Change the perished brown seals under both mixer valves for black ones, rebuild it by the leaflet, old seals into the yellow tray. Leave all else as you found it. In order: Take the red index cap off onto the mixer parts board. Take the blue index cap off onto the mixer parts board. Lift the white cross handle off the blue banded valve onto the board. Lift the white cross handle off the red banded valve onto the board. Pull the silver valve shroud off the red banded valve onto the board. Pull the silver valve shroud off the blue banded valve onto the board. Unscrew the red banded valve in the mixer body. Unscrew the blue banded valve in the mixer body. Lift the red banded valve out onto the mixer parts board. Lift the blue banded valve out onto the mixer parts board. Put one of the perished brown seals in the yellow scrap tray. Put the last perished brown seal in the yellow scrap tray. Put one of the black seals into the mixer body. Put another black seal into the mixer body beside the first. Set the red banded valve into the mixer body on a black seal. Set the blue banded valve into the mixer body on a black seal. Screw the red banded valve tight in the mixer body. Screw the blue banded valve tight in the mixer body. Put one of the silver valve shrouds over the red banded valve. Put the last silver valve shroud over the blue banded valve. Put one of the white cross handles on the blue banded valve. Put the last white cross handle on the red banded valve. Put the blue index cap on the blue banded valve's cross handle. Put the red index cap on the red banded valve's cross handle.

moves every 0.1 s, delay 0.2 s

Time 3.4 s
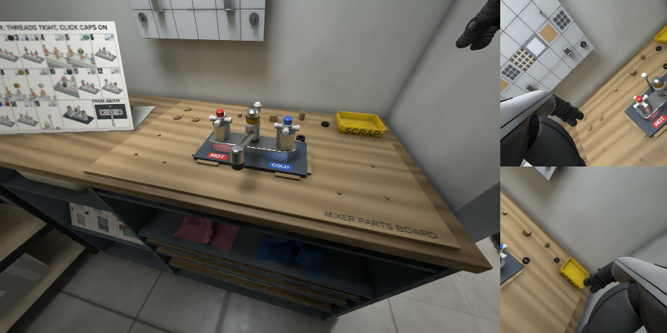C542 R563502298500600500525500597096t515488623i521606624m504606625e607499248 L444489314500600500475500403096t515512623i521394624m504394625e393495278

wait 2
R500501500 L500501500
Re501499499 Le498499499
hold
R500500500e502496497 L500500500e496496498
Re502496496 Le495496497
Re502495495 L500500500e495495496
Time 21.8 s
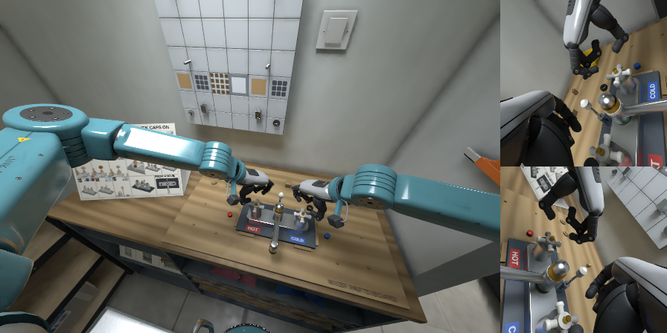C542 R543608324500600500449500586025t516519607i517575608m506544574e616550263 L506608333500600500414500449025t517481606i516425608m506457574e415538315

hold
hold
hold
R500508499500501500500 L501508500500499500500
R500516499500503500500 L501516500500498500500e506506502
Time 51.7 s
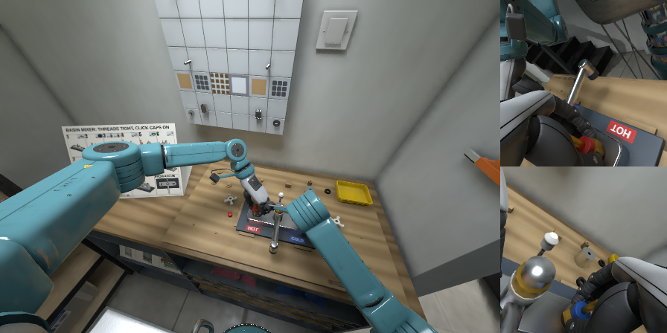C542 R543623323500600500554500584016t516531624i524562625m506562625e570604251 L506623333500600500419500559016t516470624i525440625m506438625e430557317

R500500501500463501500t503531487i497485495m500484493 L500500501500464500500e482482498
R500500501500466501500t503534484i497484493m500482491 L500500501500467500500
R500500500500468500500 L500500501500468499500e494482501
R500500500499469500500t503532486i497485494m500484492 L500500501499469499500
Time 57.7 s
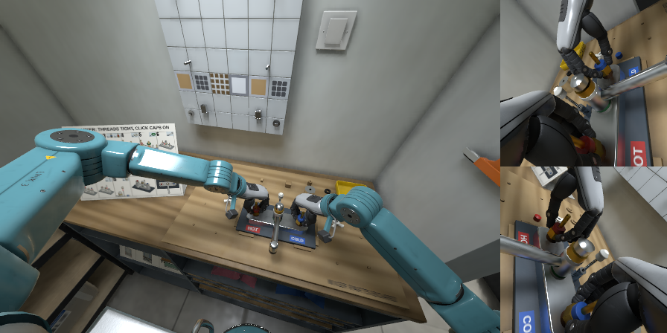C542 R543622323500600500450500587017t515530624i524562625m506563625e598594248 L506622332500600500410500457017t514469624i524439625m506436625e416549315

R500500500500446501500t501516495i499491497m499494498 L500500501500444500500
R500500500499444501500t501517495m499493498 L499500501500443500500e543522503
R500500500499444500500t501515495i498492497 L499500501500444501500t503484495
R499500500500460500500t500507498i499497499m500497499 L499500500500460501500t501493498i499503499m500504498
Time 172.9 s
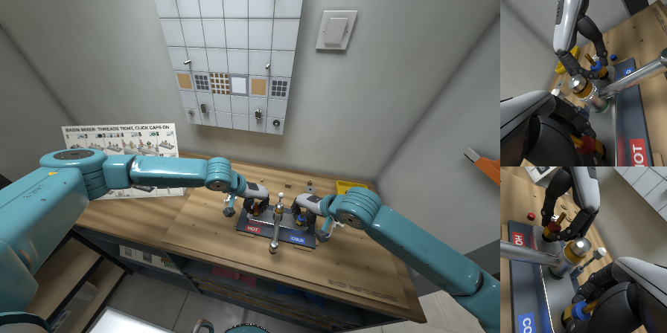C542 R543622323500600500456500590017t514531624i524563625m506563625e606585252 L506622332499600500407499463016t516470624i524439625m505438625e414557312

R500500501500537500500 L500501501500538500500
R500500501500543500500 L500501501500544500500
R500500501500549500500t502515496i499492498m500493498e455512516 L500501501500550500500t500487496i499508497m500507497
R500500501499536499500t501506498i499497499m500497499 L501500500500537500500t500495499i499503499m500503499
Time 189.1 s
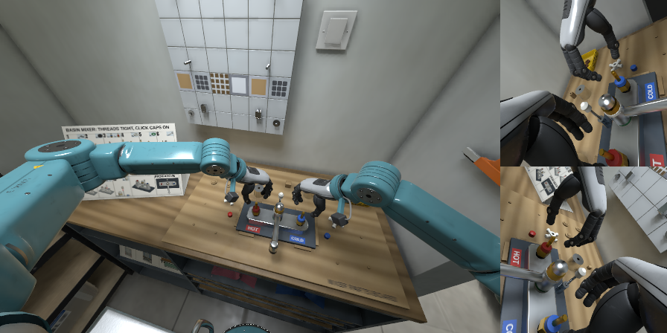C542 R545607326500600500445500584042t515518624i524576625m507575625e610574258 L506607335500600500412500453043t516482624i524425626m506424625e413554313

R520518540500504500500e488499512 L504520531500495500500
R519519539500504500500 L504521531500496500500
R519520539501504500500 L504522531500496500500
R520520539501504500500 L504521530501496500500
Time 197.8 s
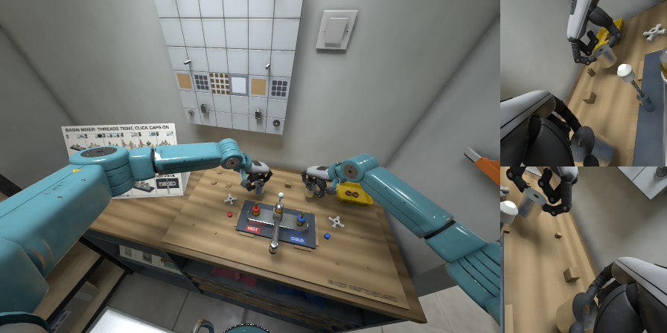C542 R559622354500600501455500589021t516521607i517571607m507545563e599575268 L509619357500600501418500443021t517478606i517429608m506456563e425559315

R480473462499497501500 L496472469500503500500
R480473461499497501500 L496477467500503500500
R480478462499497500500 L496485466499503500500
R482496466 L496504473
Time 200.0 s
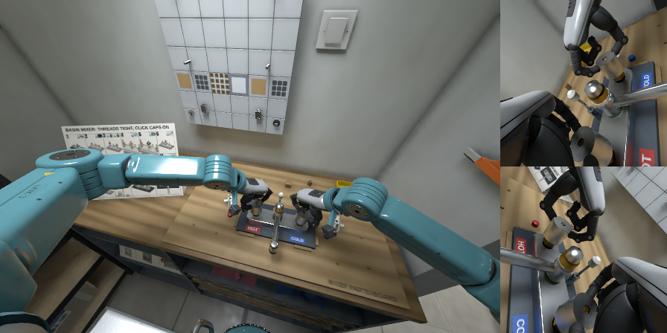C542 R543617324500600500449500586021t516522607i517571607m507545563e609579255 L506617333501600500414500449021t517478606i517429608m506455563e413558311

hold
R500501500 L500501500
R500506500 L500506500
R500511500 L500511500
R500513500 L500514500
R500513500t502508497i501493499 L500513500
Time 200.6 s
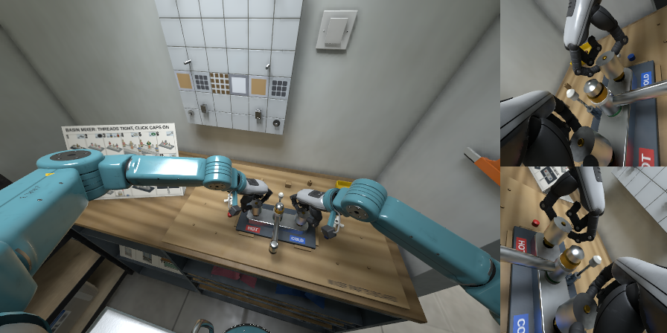C542 R543618324500600500449500586021t516522607i517571607m507545563e609579254 L506618333501600500414500449021t517478606i517429608m506455563e413559311

R500508499
R500506499 L500503500
hold
Rt500505498i501494498 Lt499495499i501507498
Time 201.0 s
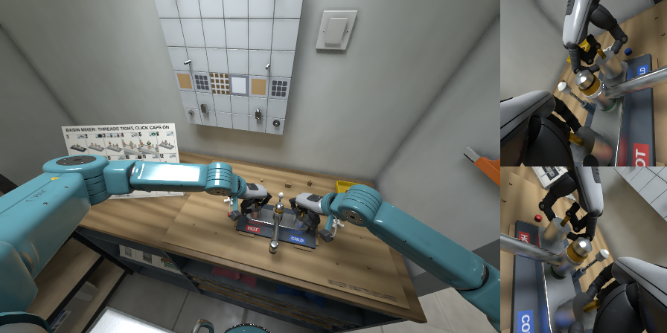C542 R543623324500600500449500586021t517522607i517571608m506545562e608581253 L506623333500600500414500449021t517478606i517429608m506455563e414561311

Rt500502500i500498500 Lt500499499i501502499
Rt500499500i500501500 Lt500501500i500499500
Rt500498500i500501500 Lt500502500
Rt500497500i500502500 Lt500503500i500498500
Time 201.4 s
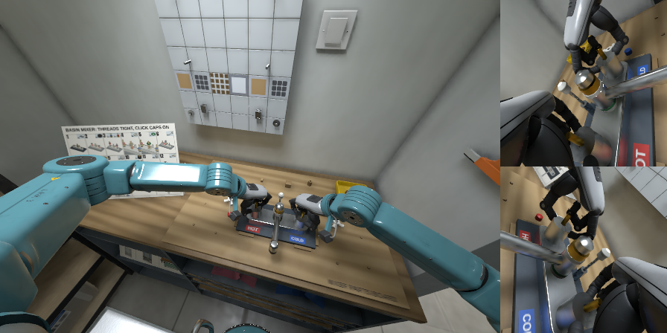C542 R543623324500600500449500586021t518522607i517571608m506545562e608581253 L506623333501600500414500449021t517478607i517429608m506455563e414562311

Rt500497500i500502500 Lt499503500i500497500
R500498500t499495501i499506500m500500502 L500498500t499505501i499493500m500500502
R500488500t498493505i499509505m500497505e503492504 L500488499t498507505i498491505m500500503
R500476500m500500507 L500476500m500501509
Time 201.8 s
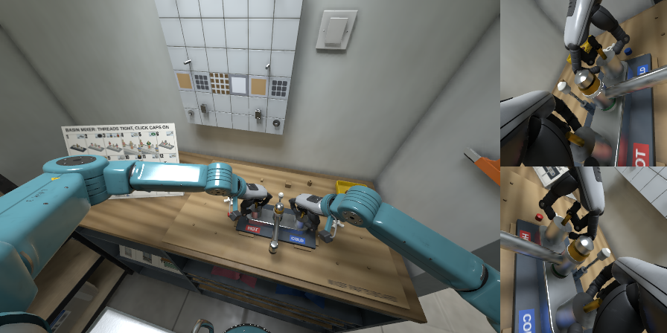C542 R543623324500600500449500586024t518520607i517573608m506545562e608581253 L506623333501600500414500449024t517481606i517427608m506455563e414562311

R500467500m500500509 L500468500i499497504m500500508
R503467500t499500499i500499498m500501507 L498468501500499501500t500500499i500501498m500500507
R516480503500505500500 L489480509500493501500m500500504
R530497505500511500500t500503496i500497496m500500502 L480495517500487500500t501497496i501502496
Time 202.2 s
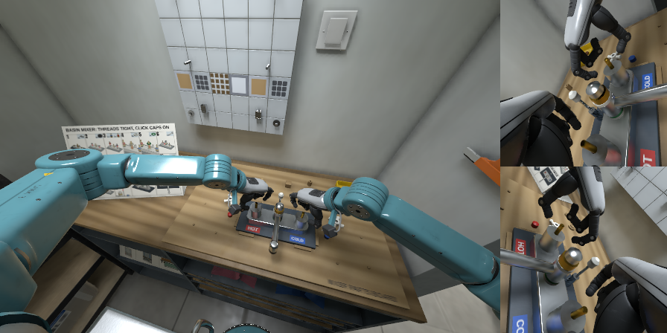C542 R543615324500600500449500586035t516512611i516582613m506544569e610577255 L506614333501600500414501448036t515488611i515418613m506456570e413558312

R537512506500514500500t500502499i500498500 L475510521500484500500t500498499i500502500
R538520506500514500500t500504499i500496500m500500498 L474519522500483500500t501495499i501505499m500500498
R538524506500514500500t500501500i500499500m499500500 L474523522500483500500t500499500i500501500m500500501e490507492
R538524506500514500500t500503499i500498498m500500499 L474524522500483500500t500497499i500503499m500500499e491507493
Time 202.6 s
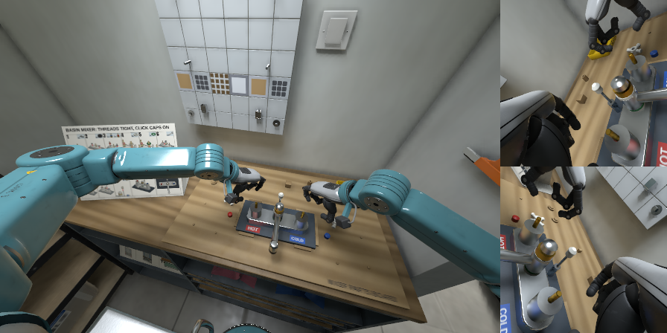C542 R552611325500600500458500591032t516514609i516579610m506544574e614575252 L500610338500600500422500438033t516486608i516420609m506456574e408556310

R537523505500514500500t500500498i500501497m500500501 L475524521500484500500t500500498i500499498m500500501e493509493
R535523505500514500500t500499500i500501500 L475525520500484500500t500501500i500499500e495510494
R529518504500511499500t500502499i500499500m500500499 L479520518501486500500t500498500i500502499m500500499
R521514503500508499500t501502499i501497499m500500501 L483515514501489500500t500498499m500500501
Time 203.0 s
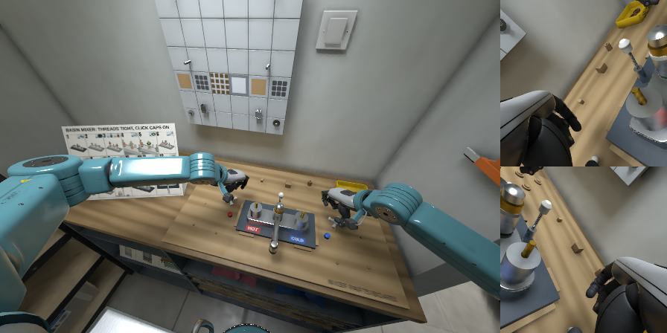C542 R570622328500600500480500598028t515517608i516577608m506544573e617577244 L488621348500600499442500419028t516483608i516423609m506456573e404560307

R511507502t501503499i501498499m499500500 L491508508i500502499m500501500
Rt501506499i501494498m500500498 L497503503500498501500t501499499i500501499m500500501
Rt500501500i500499500m500500501 L500500500
R500500500t500499500 L500500499500500500500
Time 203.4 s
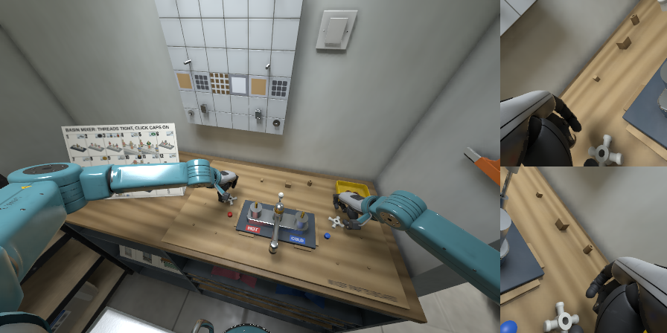C542 R579628329500600500492500600026t516519607i517575608m506543574e618578241 L481628354501600500456500410026t516481607i516425608m506456574e403562305

Rm500500502
L500500500
Ri500501500
hold
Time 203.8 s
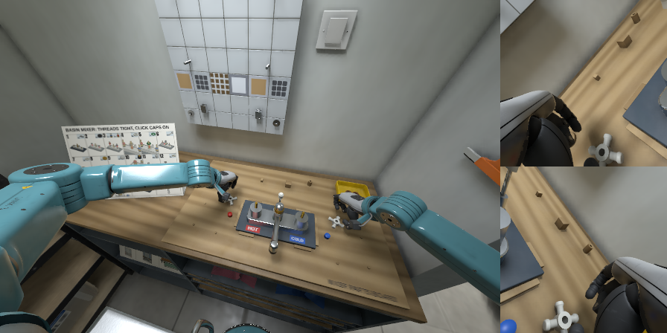C542 R579628329500600500492500600024t516520607i517574607m506543574e618578241 L480628354500600500456500410025t516481606i516425607m506456574e403562305

L501499500
hold
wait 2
R500508500500501500500 L500508500500501500500
R500516499500502500500 L500516499500503500500
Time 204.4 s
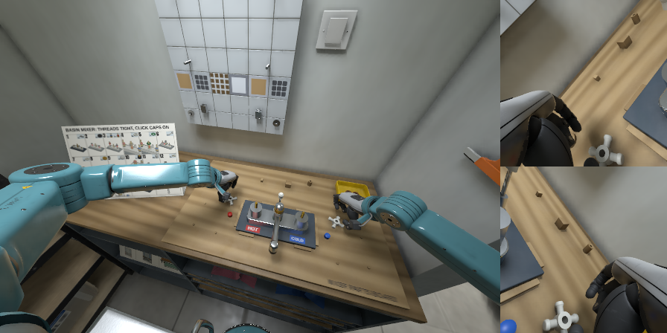C542 R579628329500600500492500600025t516519607i517575607m506543574e618578241 L481628354500600500456500410025t516481606i516425607m506456574e404562305

R499520499500502500500 L500520499500503500500
R500519499500502500500 L500519500500502500500
R500517499 L500518499
R500513500 L500514499
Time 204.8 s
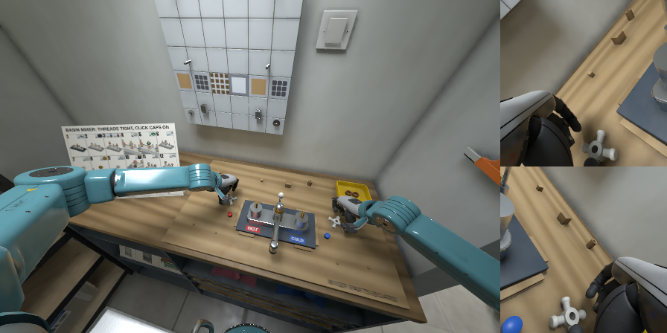C542 R579633329500600500494500600025t516519607i517575607m506543574e616580241 L481633354500600500453500412025t516481606i516425607m506456574e404564305

R500508500 L500508500
hold
hold
R500500500t500503500i500497500 L500500500t500498500i500502500
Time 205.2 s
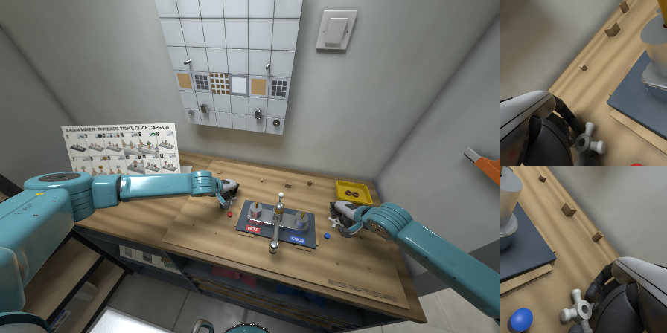C542 R579639329500600500495500600025t516519607i517575607m506543574e615583240 L481639354500600500453500412025t516481606i516425607m506456574e405567304

Rt500505500i500495500 Lt500496500i500505500
hold
Rt501503500i501495500 Li500505500
Ri501495500 Lt500498500i500505500
Ri501495500
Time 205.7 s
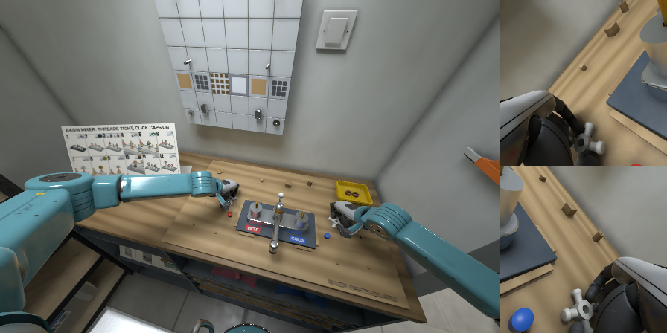C542 R579639329500600500495500600021t516522607i517572607m506543574e615583240 L481639354500600500453500412022t516479606i517428607m506456574e406567304

Rt500502500i500495500 Lt501497500i501505500
Rt500503500i500495500 Lt501497500i501505500
Rt500504500i500495500 Lt501497500
Rt501504500i501495500 Lt500496500i500505500
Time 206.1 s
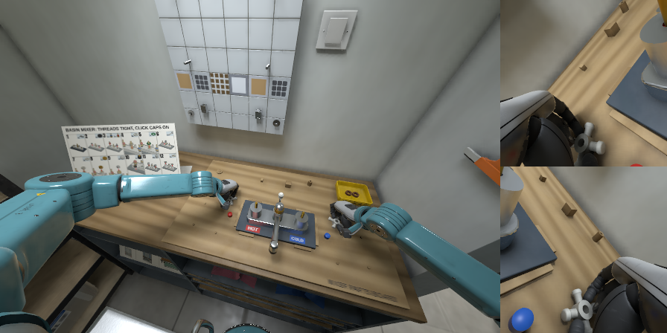C542 R579639329500600500495500600015t517524607i518565608m506543574e615583240 L481639354500600500453500412016t517476606i517434607m506456574e406567304

Rt501504500i501495500 Lt500496500i500505500
Rt500500499i500499499 Lt500499500i499500500
Rt500503498i500497498m500500498 Lt500499499i500502499m500500499
Rt500506497i501494496m500500497 Lt501496497i501504497m500500497
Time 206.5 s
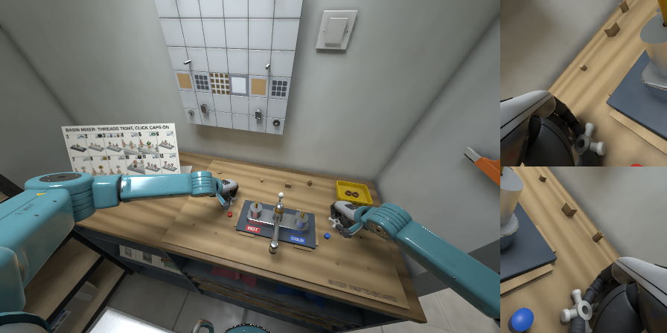C542 R579639329500600500495500600010t517528607i518561608m506543574e615583240 L481639354500600500453500412010t517472607i518438608m506456574e406567304

Rm500500497 Lt500494497i501507497
Rt500507498i501492497m500500497 Lm500500497
Rm500500497 Lt500494498i502508497m500500497
Rt500506497m500500497 Lm500500497
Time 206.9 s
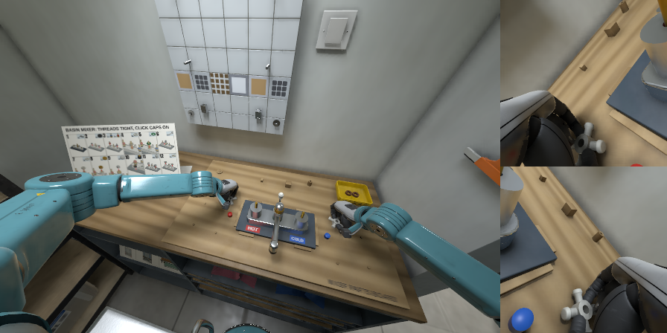C542 R579639329500600500495500600008t518529606i518562608m506543572e615583240 L481639354500600500453500412008t518471606i518438608m506456572e406567304

Rm500500497 Lm500500497
R500500500 L500499500m500500497
R500495500i502491496m500500497 L500495500
R500490500 L500490500m500500497
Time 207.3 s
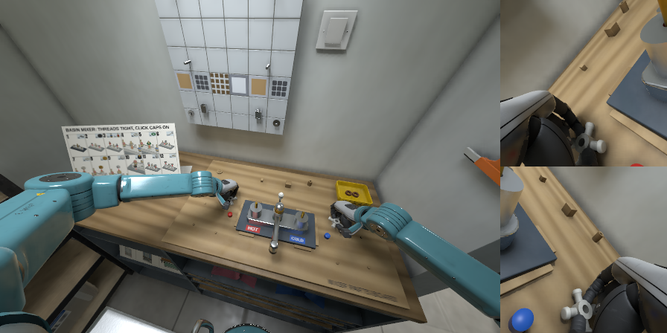C542 R579639329500600500495500600008t518530607i518562608m506544569e615583240 L481639354500600500453500412008t518470607i519438608m506456569e405567304

R500486500m500500497 L500486500
R498484500500499500500e505491502 L502484499500501500500m500500497
R487479499500495500500 L510480493500506500500
R474476497500490500500m500501498 L518475485500512500500
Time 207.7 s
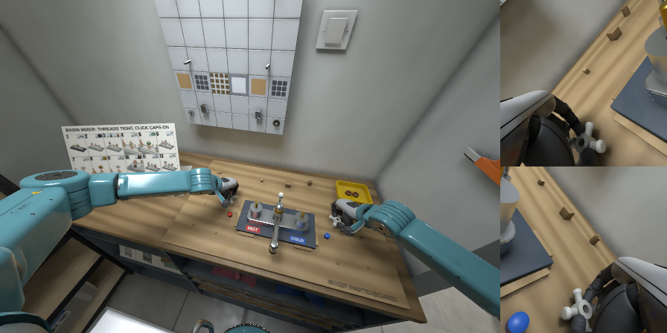C542 R579636329500600500495500600008t518530607i518562609m506544566e616581240 L481636354500600500452500412008t518470607i519438608m506456566e405566304

R465473495500486500500 L524472480500515500500e503485508
R462471495500485501500 L526470479500516500500
R462470495500485501500 L527470478500516500500
R462471495499485500500 L527470478499516500500
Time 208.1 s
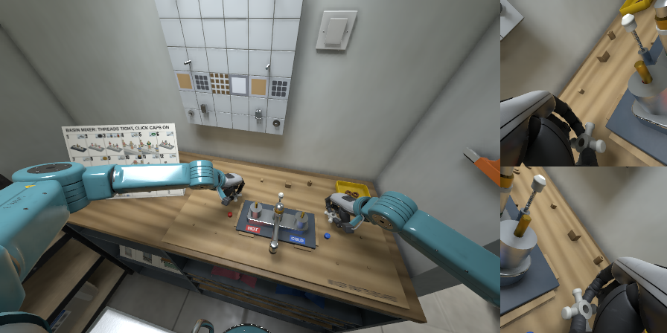C542 R570625327500600500482500598008t518530607i518562609m506544563e616578244 L487625349500600500440500420008t518470607i519438608m506456563e405561306

R461474495499485500500 L526474478499516500500
R462479495500485500500 L526480479500516500500
R470490496500488500500 L521492482500513500500
R478500497500491500500 L516501486500510500500
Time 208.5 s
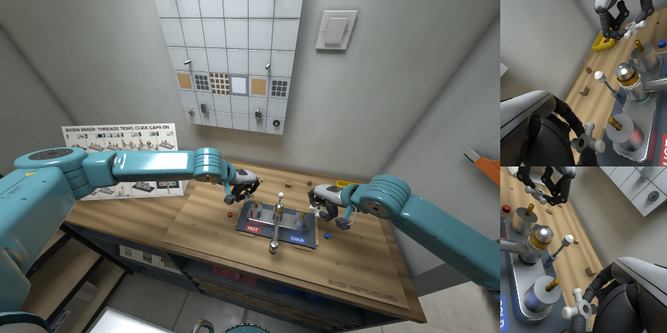C542 R555614326500600500464500593008t518530607i518562609m506545563e613576252 L498614340500600500425500434008t518470607i519438608m506456563e409556310

R488503498 L509504493
hold
R500500500500500501500 L500500500
hold
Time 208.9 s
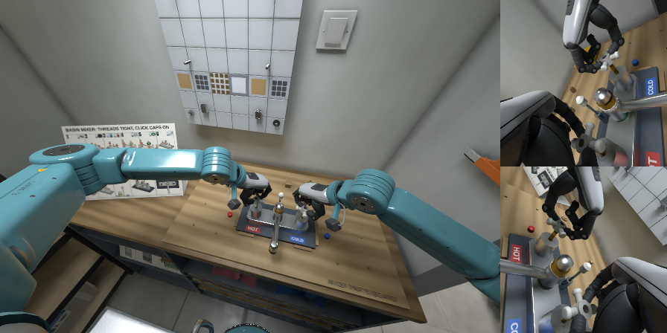C542 R543611324500600500449500586008t518530607i518562609m506545563e609576256 L506611333500600500414500449008t518470607i519438608m506456563e413556312

hold
L499500499
R501501500
R501502500 L499502500
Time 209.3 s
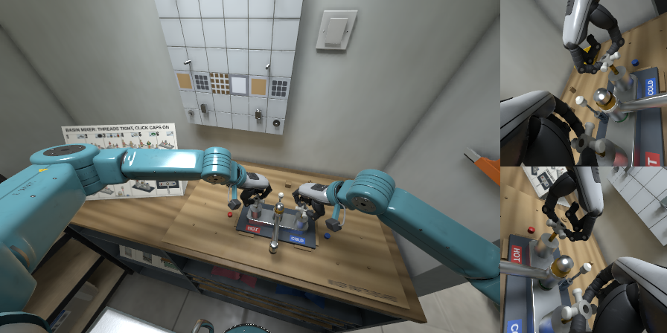C542 R543611324500600500449500586008t518530607i518562609m506545563e610576256 L506611333500600500414500448008t518470607i519438608m506456563e413556312

R501504500 L499503500
R500505500 L500504500
R500505500 L500504500500501500500
R500504500 L500504500
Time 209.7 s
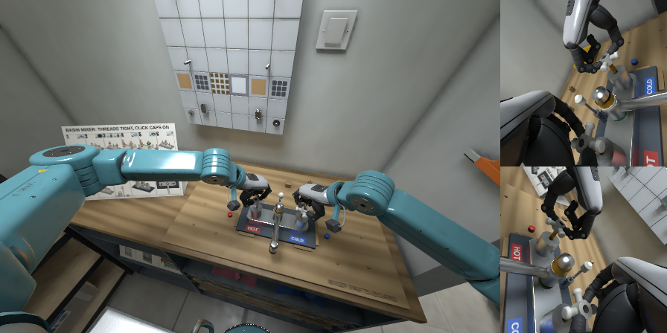C542 R543612324500600500449500586008t518530607i518562609m506545563e610577256 L505612333500600500414500448008t518470607i519438608m506456563e412556312

R500504500 L500505500
L500505500
hold
L499504500
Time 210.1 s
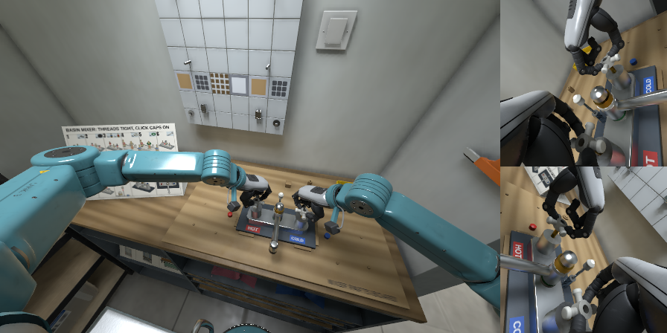C542 R544614324500600500449500586008t518530607i518562609m506545563e610578255 L506613333501600501414501449008t518470607i519438608m506456563e413557312

hold
hold
L499501500
L499499500
R500500500 L500498501
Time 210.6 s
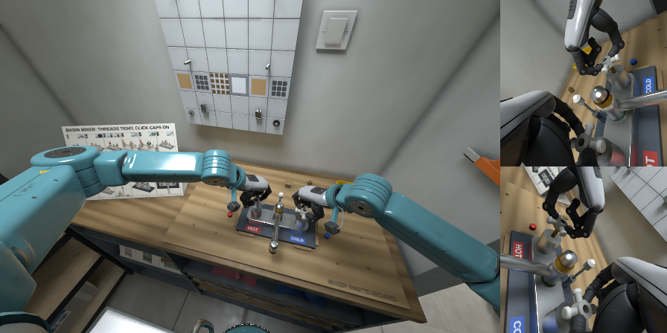C542 R544614324500600500449500586008t518530607i518562609m506545563e609578255 L506613333501600501414501449008t518470607i519438608m506456563e412557312

L500499501
L500500501
Rt500504498i501490495 L500502501
hold
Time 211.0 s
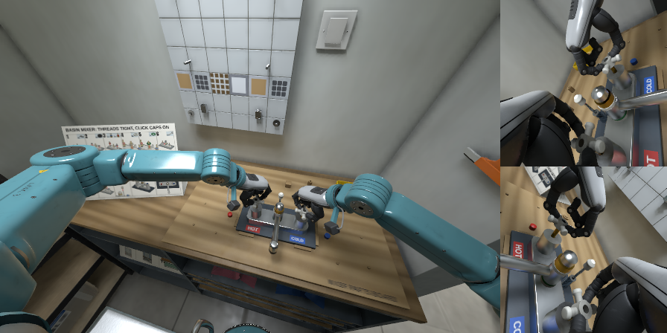C542 R543614324500600500449500586008t518530607i518562609m506545563e609578255 L506612333500600500414500449008t518470607i519438608m506456563e413556312

L500501500
L499501499
hold
L500502499
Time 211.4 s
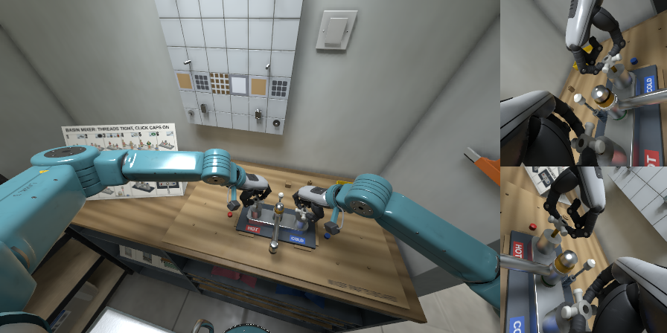C542 R543614324500600500449500586008t518530607i518562609m506545563e609578255 L506613334500600500414500449008t518470607i519438608m506456563e413557312

L501502499
Le502497501
L501502500
L500502500i501509495m500499499
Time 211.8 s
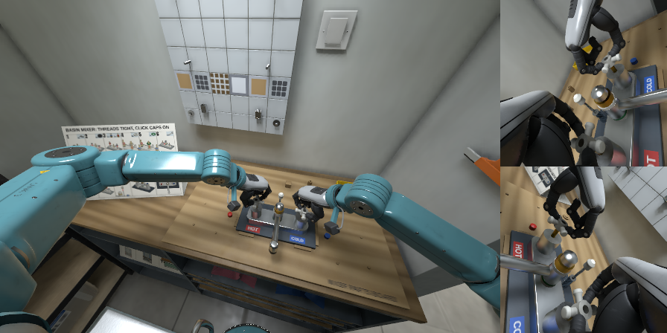C542 R543614324500600500449500586008t518530607i518562609m506545563e609578255 L506613333500600500414500449008t518470607i519438608m506456563e413557312

L499502500
hold
hold
R500505500 L500506500
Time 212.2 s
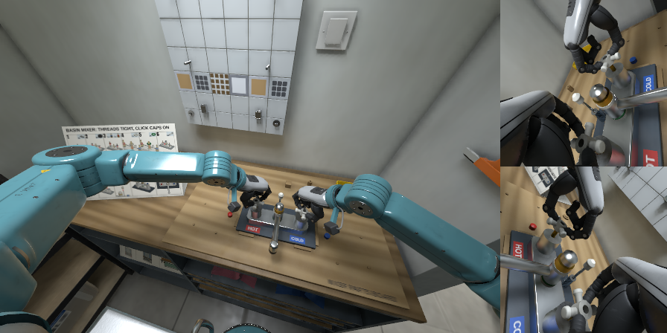C542 R543614324500600500449500586008t518530607i518562608m506545563e609578255 L506614333500600500414500449008t518470607i519438608m506455562e413556312

R500510500 L500511500
R500513500 L499513500
R500512500t499503499i501493496 L499511500
R500507500t500501500i501497499 L499508500
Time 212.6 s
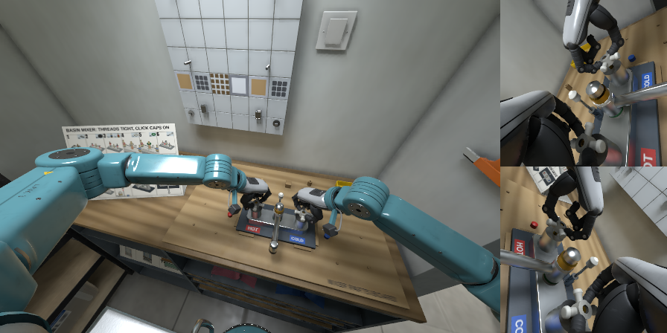C542 R543617324500600500449500586008t518530607i518562608m506545563e609579255 L506617333500600500414500449008t518470607i519438608m506455562e413558312

Rt500499500i500501500 Lt500496498i500507497
R500501500 Lt500499499i500502499
L499501500499499500500t500501500i500499500
R500501500500499500500t500499500 Lt500502500
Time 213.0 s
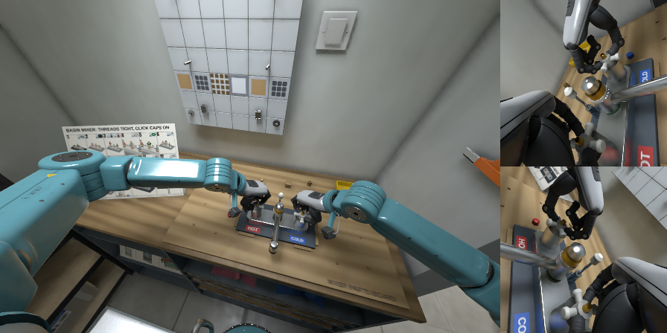C542 R543619324500600500449500586009t518529607i518562609m506545563e609580254 L506619333500600501414500449008t518470607i518438608m506455562e413559311

Rt499496500i499504500 L500501501t500503500i501498500
Rt498489500i498512499m500499505 Lt499503500i500498500
R500499500t497487500i498515498m500499506 L500499500t499506500i499493500m500501502
R500493500t499493500i499509499m500500506 L500492500t498509500i498489500m500501506
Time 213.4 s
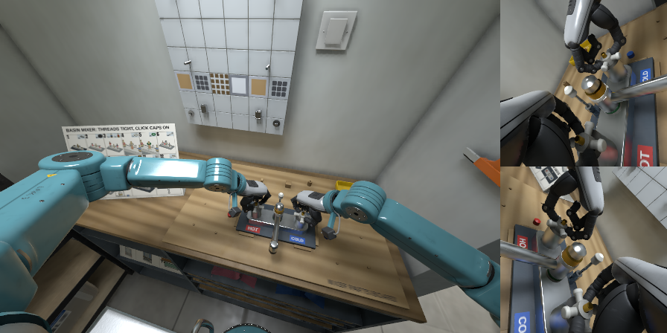C542 R543620324500600500448500586013t518527607i517565609m506545563e609580254 L506620333500600500414500448012t518472607i519436608m506455562e413559311

R500486500t500499499i500502499m500500506 L500485500m500502507
R500481500i500498500m500500506 L500481500t499504500m500501507
R502479500500502499500t500503499i500498500 L498480500500499500500t500500499i499500500m500500506
R512486496500508500500e509492497 L487486502500492500500t500499500m500499505
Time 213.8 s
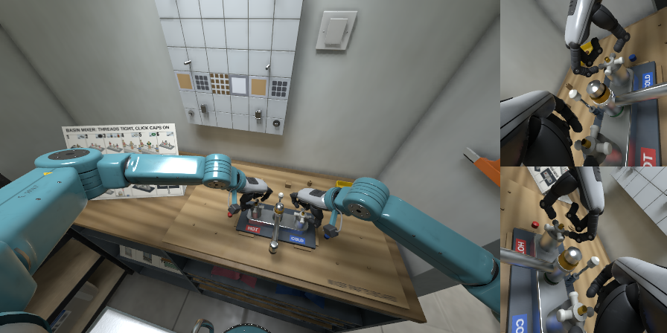C542 R543616324500600500448500586027t516518607i516576607m506544570e609579254 L506616333500600500414500448025t516481607i517425608m506457568e413558311

R524495492500515500500t500504499i500497499m500500498 L475495504500485500500t500498500i500503500
R530504490499519500500t500499500i500500501m500500501 L470505505500481500500t500498500i500502499m500500501
R530512490500519500500t500501500i500498500m500500499 L469513505500480500500t500499500i500502500m500500501e481504488
R530525491500519500500t500499501m500500502 L469525505500481500500i500502500
